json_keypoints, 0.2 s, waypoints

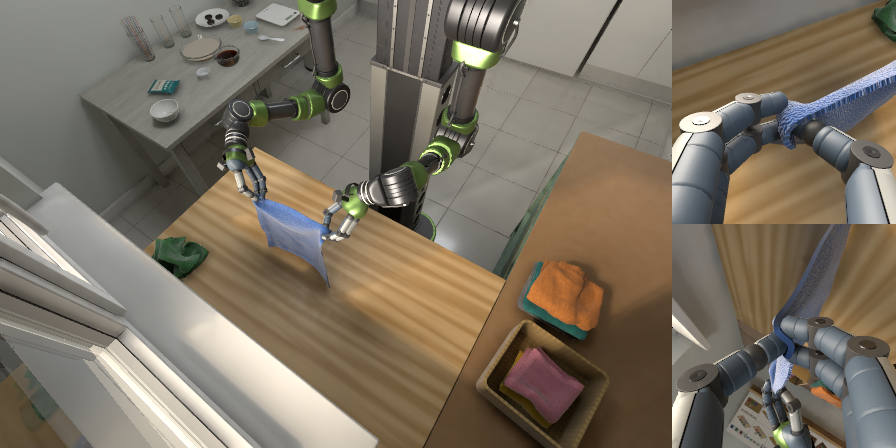R 496 -153 1053, 34 61 -72, -82 -19 -54, 0, tips 0 -6 142, 12 6 144, -12 7 144. L 486 82 1046, 74 -29 -60, -45 -89 -12, 0, tips 0 7 142, 12 -6 144, -12 -4 144. Base. Camera 820 407 1833, -40 -35 -85, -57 82 -7
{"right": {"points": [455.4, -225.8, 1139.5, 503.8, -151.3, 1058.3, 487.4, -155.1, 1047.4], "thumb": [0.0, -5.6, 141.6], "index": [11.5, 6.4, 144.4], "middle": [-11.5, 6.6, 144.1]}, "left": {"points": [397.5, 117.0, 1119.0, 482.0, 73.1, 1045.3, 490.9, 90.9, 1047.7], "thumb": [0.0, 7.1, 142.1], "index": [11.5, -5.9, 144.4], "middle": [-11.5, -4.3, 144.0]}, "base": [0.0, 0.0, 0.000]}

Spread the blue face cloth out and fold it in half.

{"right": {"points": [470.6, -225.5, 1131.7, 519.2, -151.1, 1050.5, 502.8, -155.0, 1039.7], "thumb": [0.0, 7.9, 133.8], "index": [11.5, -4.3, 139.2], "middle": [-11.5, -4.2, 139.0]}, "left": {"points": [416.9, 118.3, 1112.4, 500.0, 73.6, 1037.6, 509.1, 91.3, 1039.8], "thumb": [0.0, -6.5, 134.5], "index": [11.5, 5.2, 138.9], "middle": [-11.5, 5.8, 139.1]}}
